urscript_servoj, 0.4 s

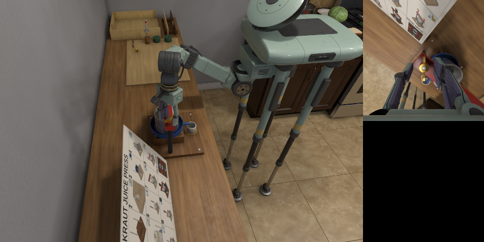R joints 3 121 -73 69 -66 112 36, 646 327 241, 3 3 -100, 64 -77 -1, 48. Torso joints 610. Base. Camera 706 1000 907, -11 -69 -71, -99 15 1
servoj([0.0611, 2.1082, -1.2693, 1.2093, -1.1517, 1.9627, 0.6249])
rq_move(152)
set_torso([0.610])
set_base([0.000, 0.000, 0.0000])

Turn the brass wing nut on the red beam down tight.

servoj([-0.0331, 2.1001, -1.3387, 1.0226, -1.1956, 2.0185, 0.4823])
